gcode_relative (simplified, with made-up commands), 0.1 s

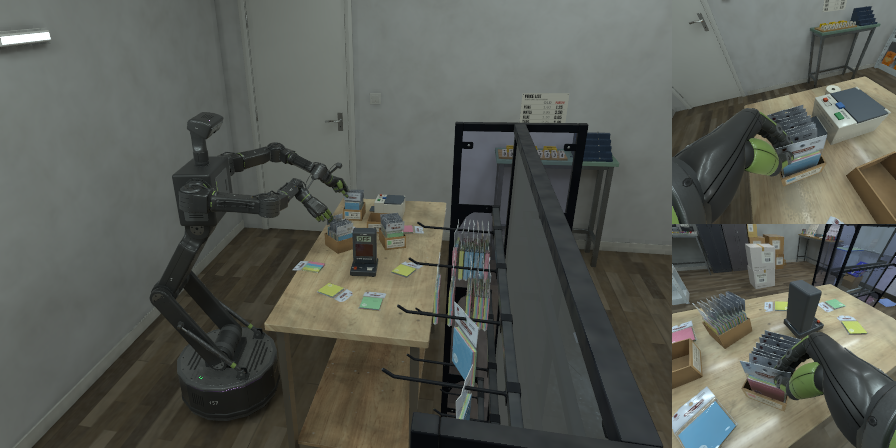R 570 81 138, 43 32 -85, 60 -80 0, 0, tips 15 39 124, 23 51 125, 6 50 125, -10 42 56, -22 42 51. L 625 404 136, 52 -6 -85, -13 -99 0, 0, tips 15 -39 124, 23 -51 125, 6 -50 125, -10 -42 56, -22 -41 51. Base. Camera 867 -2111 1091, -11 91 -40, 99 10 -4

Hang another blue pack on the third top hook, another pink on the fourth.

T1 G91 G1 X-0.4 Y0.2 Z19.4 A0.0 B0.0 C0.0 S0.2
T2 G91 G1 X0.0 Y-0.6 Z19.4
